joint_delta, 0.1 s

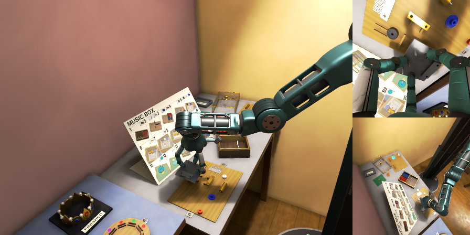R joints 21 42 52 -37 -104 -69, 534 -245 90, 10 -5 -99, 72 69 4, 50, tips 0 -18 148, 37 21 152, -35 20 152. Torso joints 763. Base. Camera 727 496 734, -17 -86 -48, -96 25 -10

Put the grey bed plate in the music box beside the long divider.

R521436626537443625485t500500500i482490495m517490495 B500500500
